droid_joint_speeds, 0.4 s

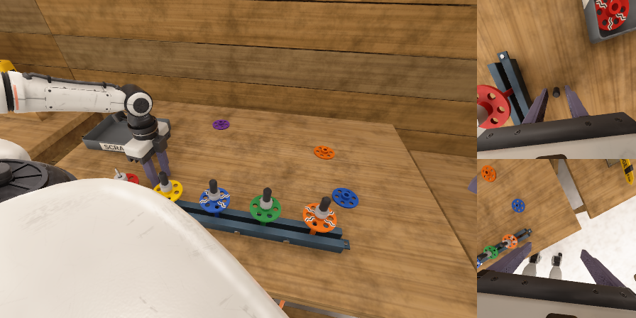R joints 117 15 -98 71 -65 98 -124, 504 -70 293, 0 0 -100, 0 -100 0, 128. L joints 67 109 -90 107 91 -67 -61, 251 570 19, 0 0 -100, 86 51 0, 44. Torso joints 339. Base. Head 49 42. Camera 125 63 515, 49 56 -67, 75 -66 0

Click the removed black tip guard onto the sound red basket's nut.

[0.00, 0.00, 0.00, 0.00, 0.00, 0.00, 0.00, 0.00, -0.01, -0.01, -0.01, -0.01, 0.00, 0.01, 0.00, 0.97, 0.000, 0.000, 0.000, 0.000, 0.00, 0.00]
